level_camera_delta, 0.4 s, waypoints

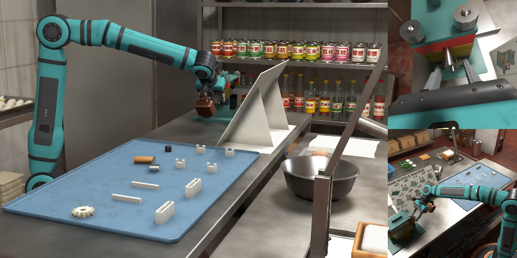R 90 396 2061, 24 71 66, 94 0 -34, 50. Base. Camera 495, 0 25 97, 100 0 0

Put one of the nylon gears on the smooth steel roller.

R500500502500500500510 B500500500
